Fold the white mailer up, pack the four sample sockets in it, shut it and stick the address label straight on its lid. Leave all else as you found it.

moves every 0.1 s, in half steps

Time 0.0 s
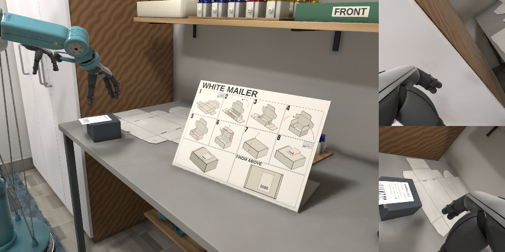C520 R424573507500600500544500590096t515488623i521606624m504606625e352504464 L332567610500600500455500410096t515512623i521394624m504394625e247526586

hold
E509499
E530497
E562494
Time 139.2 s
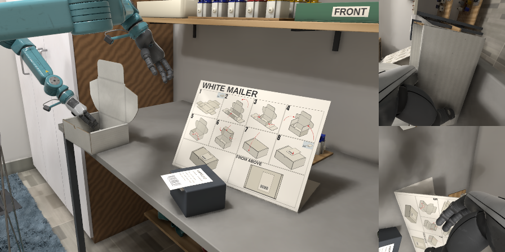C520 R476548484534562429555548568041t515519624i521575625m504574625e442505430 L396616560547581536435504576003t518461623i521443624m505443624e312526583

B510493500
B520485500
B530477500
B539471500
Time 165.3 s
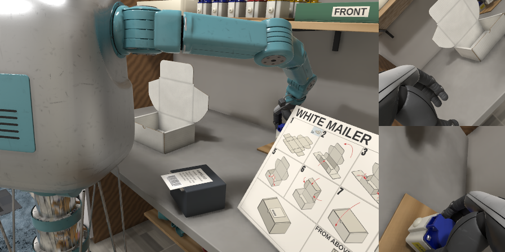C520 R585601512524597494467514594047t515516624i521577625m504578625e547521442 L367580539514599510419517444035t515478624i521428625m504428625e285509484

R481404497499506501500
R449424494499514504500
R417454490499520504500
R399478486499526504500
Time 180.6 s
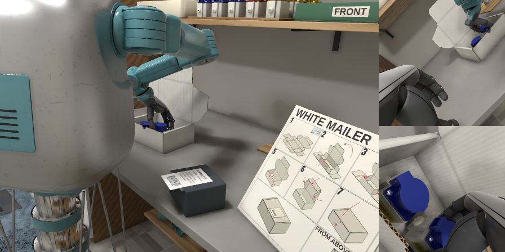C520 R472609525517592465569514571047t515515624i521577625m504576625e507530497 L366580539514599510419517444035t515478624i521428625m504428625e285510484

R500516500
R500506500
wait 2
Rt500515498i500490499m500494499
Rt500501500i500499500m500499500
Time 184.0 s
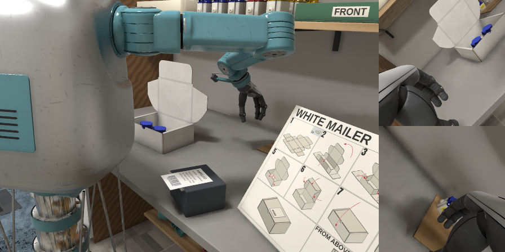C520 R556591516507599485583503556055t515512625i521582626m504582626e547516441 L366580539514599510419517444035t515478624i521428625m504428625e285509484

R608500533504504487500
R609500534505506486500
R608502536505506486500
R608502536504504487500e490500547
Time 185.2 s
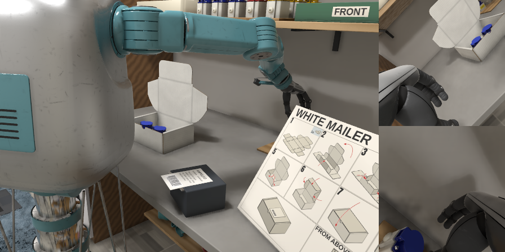C520 R599591530522597489585486550055t515512625i521582626m504582626e542520459 L366580539514599510419517444035t515478624i521428625m504428625e285509484

hold
hold
R499502501
hold
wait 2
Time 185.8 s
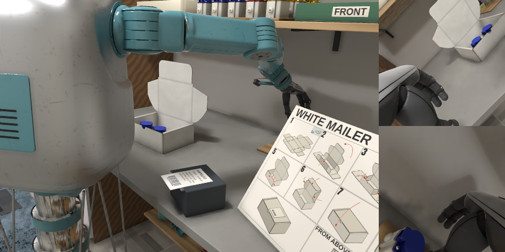C520 R599591530522597489585486550055t515512625i521582626m504582626e542520459 L366580539514599510419517444035t515478624i521428625m504428625e285509484

R499532499t500497500i500503500m500504500
R497564500t500495500i500504500m500505500
R497574500
R497562503
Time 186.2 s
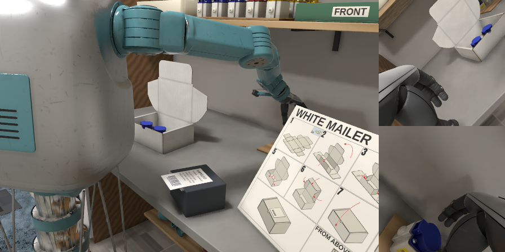C520 R599603530522597489585486550064t515508625i521586626m504586626e540525463 L367580539514599510419517444035t515478624i521428625m504428625e285509484

R499554501
R500550500
R500532500
R500512500
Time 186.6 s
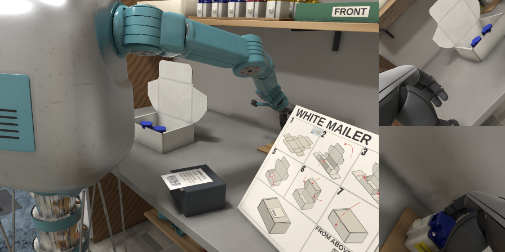C520 R598611530522597489585486550064t515507625i521586626m504587626e537531466 L367580539514599510419517444035t515478624i521428625m504428625e285509484

hold
hold
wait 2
R500498500
hold
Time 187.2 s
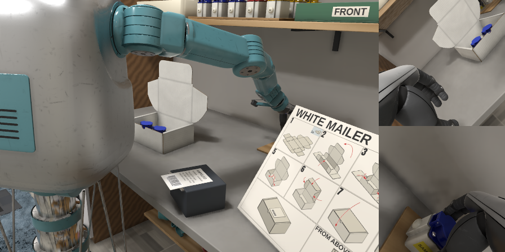C520 R598611530522597489585486550064t515507625i521586626m504587626e537532466 L366580539514599510419517444035t515478624i521428625m504428625e285509484

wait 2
Rt500503500i500496500m500495500
hold
Rt500503500i500496500m500495500
Rt500503500i500495500m500495500
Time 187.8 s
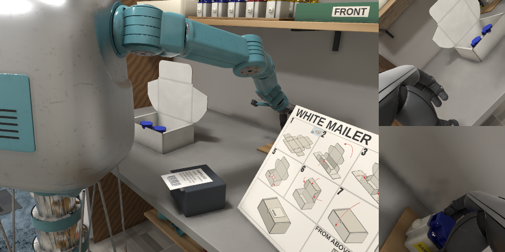C520 R598611530522597489585486550058t515510625i521582626m504582626e537531466 L366580539514599510419517444035t515478624i521428625m504428625e285509484

Rt500503500i500495500m500494500
Rt500503500i500495500m500494500
Rt500504500i500495500m500494500
Rt500499500i500495500m500500499
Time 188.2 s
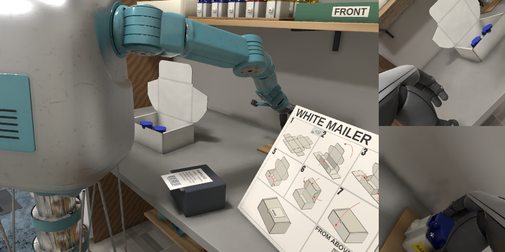C520 R598611530522597489585486550050t515511625i521576626m504576626e537531466 L366580539514599510419517444035t515478624i521428625m504428625e285509484

Rt500505499m501498499
Rt501518497i500491498m501494498
Rt502529494i500485496m500491497
Rt502529494i499483495m500490497
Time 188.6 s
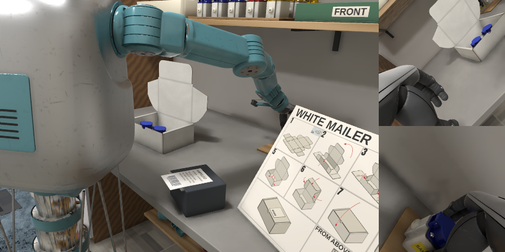C520 R598611530522597489585486550047t516513624i521575625m504575625e537531466 L367580539514599510419517444035t515478624i521428625m504428625e285509484

Rt502530493i499480495m500487497
hold
hold
Ri500481496
R500484500
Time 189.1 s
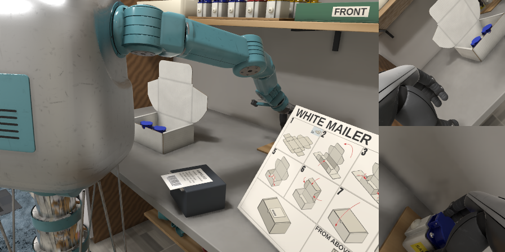C520 R598611530522597489585486550047t516513624i521574625m504575625e537531466 L367580539514599510419517444035t515478624i521428625m504428625e285509484

R500458500
R501430499e523454478
R500406500e524442471
R483406495499494501500
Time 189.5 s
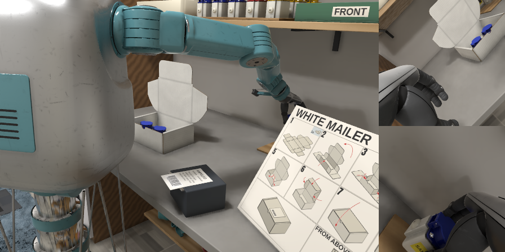C520 R599598530523597489585486550047t516513624i521574625m504575625e541523462 L367580539514599510419517444035t515478624i521428625m504428625e285509484

R453424484497484503500
R424452474497474506500
R405478468496468507500
R396494465495464509500
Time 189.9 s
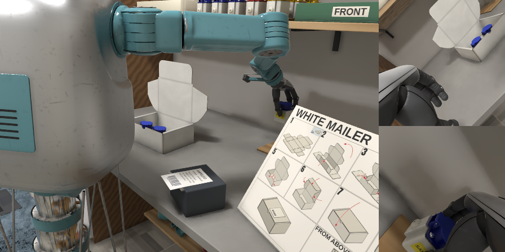C520 R585586525521597491576489564047t516513624i521574625m504575625e546516446 L367580539514598510419517444035t515478624i521428625m504428625e285509484

R394498465495462509500
R392498467495462509500
R392500467495464509500
R394500465495464509500
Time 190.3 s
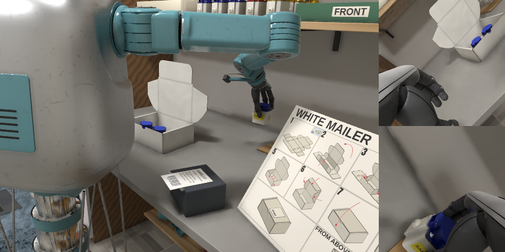C520 R562586518519598493557495582047t516513624i521574625m504575625e548516432 L367580539514599510419517444035t515478624i521428625m504428625e285509484

R394500465495464509500
R392500464495462509500
R392500464493462510500
R392500464493462510500
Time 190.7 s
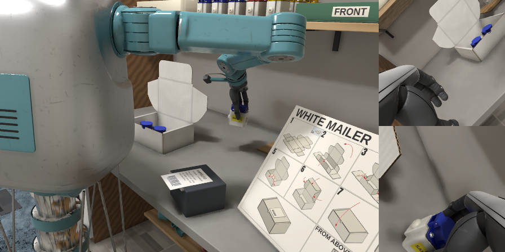C520 R540586511515599494534500594047t516513624i521574625m504575625e548517424 L367580539514599510419517444035t515478624i521428625m504428625e285509484

R392500467495464509500
R392500467495464509500
R394500468495462509500
R401500478496462507500
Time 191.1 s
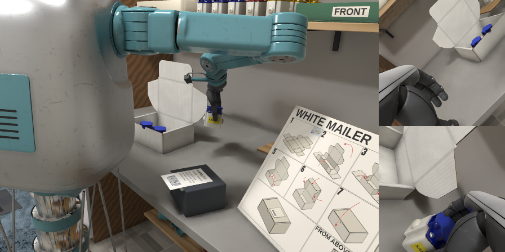C520 R518585504511599495508505600047t516513624i521574625m504575625e547517422 L366580539514599510419517444035t515478624i521428625m504428625e285509484

R413500497499462504500
R427502520503462503500
R441504538509462502500e504498555
R451504550510464501500
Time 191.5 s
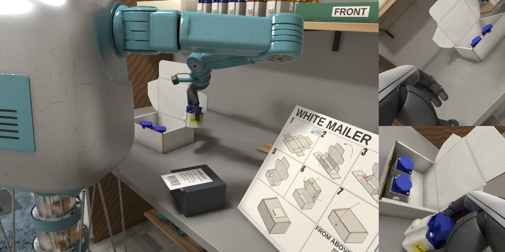C520 R502586507510599499480503598047t516513624i521574625m504575625e548517430 L366580539514599510419517444035t515478624i521428625m504428625e285509484

R458502559511464499500
R458504559513464501500
R459504560514464499500
R460504559514464499500
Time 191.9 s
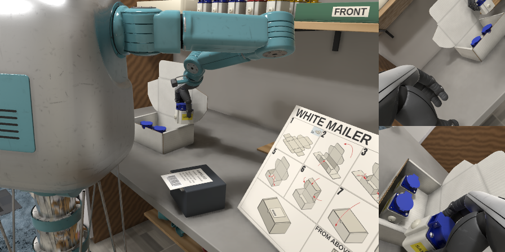C520 R493587520510599511456495589047t516513624i521574625m504575625e547516443 L367580539514599510419517444035t515478624i521428625m504428625e285509484

R460504561513464498500
R460504561511464499500
R460504561513464501500
R471502547511472499500
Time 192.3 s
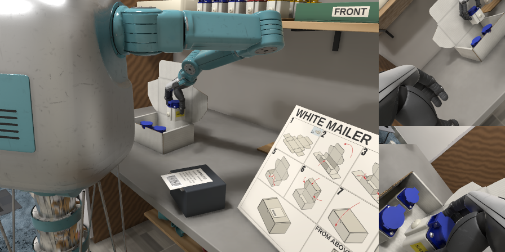C520 R485588533506598521434488574047t516513624i521574625m504575625e544516456 L366580539514599510419517444035t515478624i521428625m504428625e285509484

R485500522506486500500e490490526
R496498504503496500500e497492506
R500498500
hold
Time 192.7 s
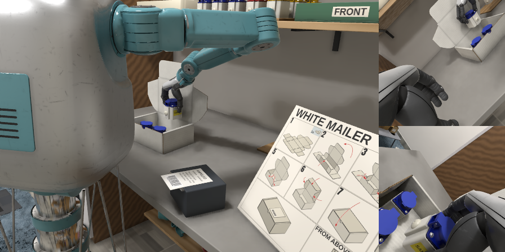C520 R483587536505597525429486569047t516513624i521574625m504575625e542514460 L367580539514598510419517444035t515478624i521428625m504428625e285509484

R500506500
R501528499
R501554499t501531493
R501568499
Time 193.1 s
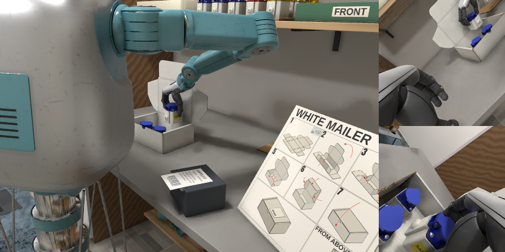C520 R483593536505597525429486569047t516513624i521574625m504575625e542518460 L366580539514599510419517444035t515478624i521428625m504428625e285509484

R500568500
R500566500
R500560500
R500548500
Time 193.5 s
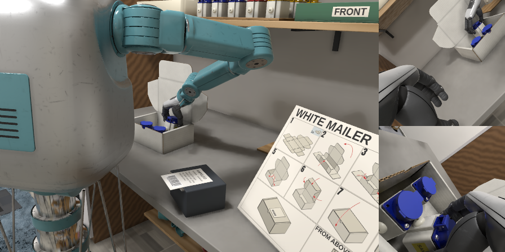C520 R483607536505597525429486569047t515513624i521574625m504575626e540527462 L366580539514599510419517444035t515478624i521428625m504428625e285509484

R500534497
R501516499500500500500
R500504500
hold
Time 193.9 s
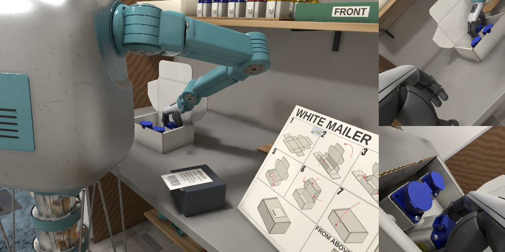C520 R483611536505597524429486569047t515513624i521574625m504575625e539530463 L366580539514599510419517444035t515478624i521428625m504428625e285509484

hold
Rt501516498i499490498m500494498
Rt499500500i500499500m500499500
Rt500499500i500501500m500501500
Rt500499500i500502500m500502500
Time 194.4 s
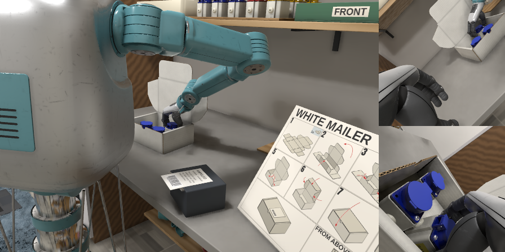C520 R483611536505597524429486569050t515511624i521575625m504576626e539530463 L366580539514599510419517444035t515478624i521428625m504428625e285509484

Rt500499500i500502500m500502500
Rt500498500i500502500m500503500
Rt500497500i500505500m500505500
Rt500499500
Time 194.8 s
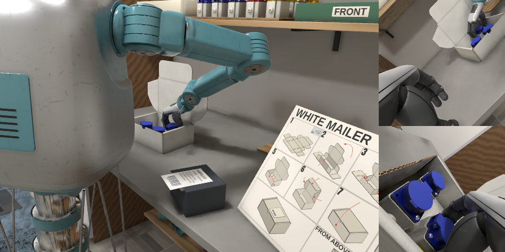C520 R483611536505597524429486569056t515509624i521579625m504580626e539530463 L366580539514599510419517444035t515478624i521428625m504428625e285509484

R500500500t500502500
Rt500503500
hold
hold
R500482500
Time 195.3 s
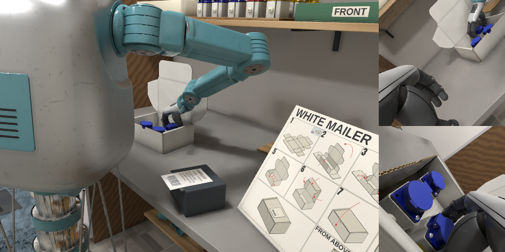C520 R483611536505597524429486569057t515511624i521582625m504582625e539530463 L367580539514599510419517444035t515478624i521428625m504428625e285509484

R499448499t500501500
R504426490499504499500
R514424472494510500500
R530442452489520501500
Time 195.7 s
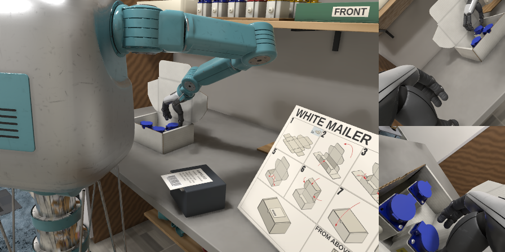C520 R484599533506597523432487572056t515511624i521582625m504582625e542522458 L366580539514599510419517444035t515478624i521428625m504428625e285509484

R545464433486528501500
R554480422484534499500
R558486418482536499500
R558488418482536499500
